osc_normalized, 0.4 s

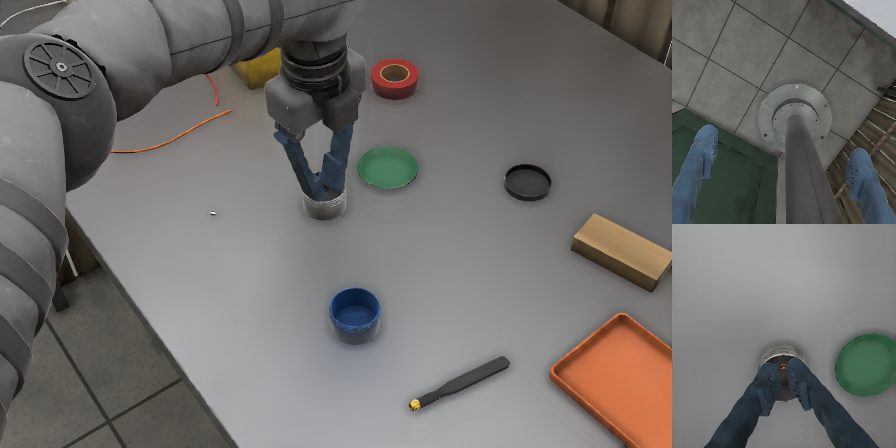R 714 -308 35, 4 0 -100, 79 -61 3, 8. L 340 1 284, 0 0 -100, -39 -92 0, 124. Camera 44 -453 713, 66 13 -74, 16 -99 -3

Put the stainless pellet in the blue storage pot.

[-0.029, 0.181, 0.280, 0.011, 0.009, -0.198, 1.00, 0.000, 0.000, 0.000, 0.000, 0.000, 0.000, -1.00]
